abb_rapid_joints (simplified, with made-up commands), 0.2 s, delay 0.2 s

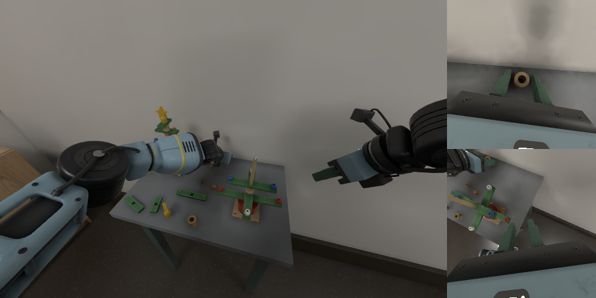R joints 149 69 -107 133 -94 69 43, 464 -253 1015, 46 20 -87, 39 -92 0, 26. L joints 117 2 -121 53 -110 28 53, 749 -5 817, 65 -27 -71, -39 -92 0, 43. Torso joints 382. Base. Head 0 38. Camera 209 0 1297, 79 0 -62, 0 -100 0
T_ROB_R: MoveAbsJ [149.1,68.9,-106.9,132.5,-94.2,68.5,43.0], v10, fine, tool0;
T_ROB_R: g_MoveTo 26.2;
T_ROB_L: MoveAbsJ [116.9,2.1,-120.6,52.8,-110.1,28.0,52.5], v10, fine, tool0;
T_ROB_L: g_MoveTo 42.6;
Set_torso [382.5];
Set_base [0.0,0.0,0.0];
Set_head [-0.2,38.3];

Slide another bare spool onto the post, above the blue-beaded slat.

T_ROB_L: MoveAbsJ [116.8,2.1,-120.6,52.7,-110.1,28.0,52.5], v10, fine, tool0;
T_ROB_L: g_MoveTo 0.0;
